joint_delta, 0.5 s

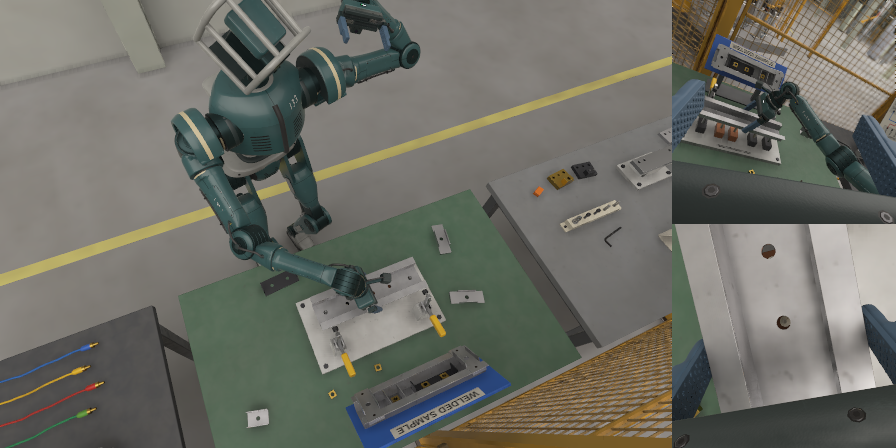R joints 67 7 -45 51 -118 86 -45, 630 -39 938, 11 41 -91, 97 -26 0, 104. L joints 44 77 66 139 -57 94 61, 172 274 1361, 88 -47 -7, -43 -85 31, 110. Torso joints 403. Base. Camera 825 -364 2067, -34 30 -89, 61 79 3

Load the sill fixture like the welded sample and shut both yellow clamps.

R490501496499499488495490 L501500501500501501501500 B500500500
